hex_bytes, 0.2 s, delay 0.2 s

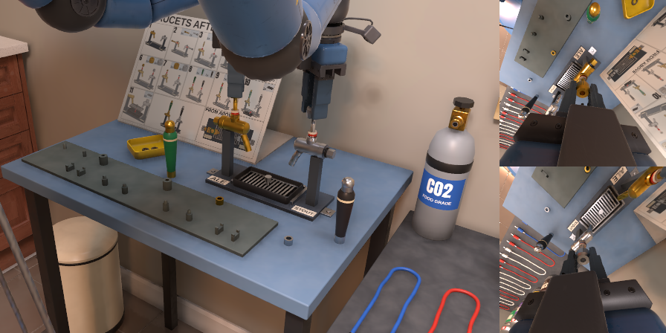R 129 318 848, 0 100 0, -38 0 93, 26. L -13 317 938, -1 100 -1, 8 1 100, 25. Base. Camera 1360, 2 46 89, 100 -4 0

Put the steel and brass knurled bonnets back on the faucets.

7FE8028A6800800800FFF7FE7FF8A3800800800FFF800800800
